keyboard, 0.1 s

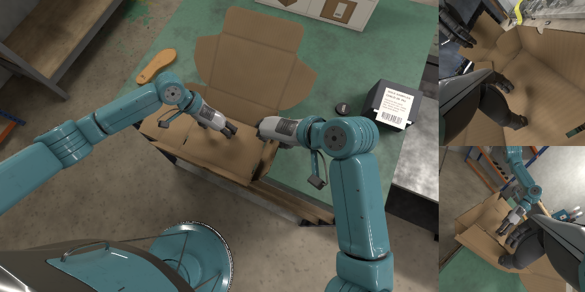R 82 563 212, -1 99 16, -87 -9 49, 28, tips 16 17 125, 21 59 125, 4 60 125. L -66 690 294, 5 100 8, -93 2 38, 69, tips 14 -4 124, 21 -88 125, 4 -89 125. Base. Camera 707, -8 94 33, 100 8 0

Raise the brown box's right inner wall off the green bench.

R> d1 x5 index 0 -1 0 middle 0 -1 0 L> x1
